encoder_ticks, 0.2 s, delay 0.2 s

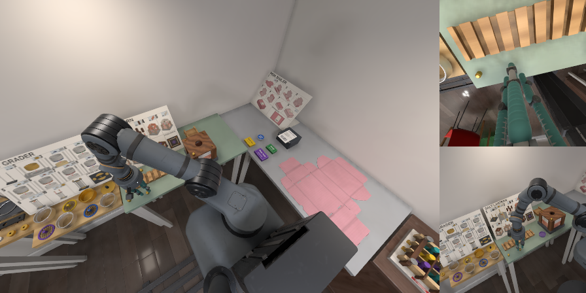R joints -26 -19 52 105 -6 26 10, 459 338 45, 0 0 -100, 48 -88 0, 30. Torso joints 875. Base. Camera 3 131 839, 50 -31 -81, -52 -85 0
1747,1827,2639,3245,1975,2346,2166,30,875,0,0,2048

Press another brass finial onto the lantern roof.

1748,1826,2665,3242,1982,2319,2172,30,875,0,0,2048
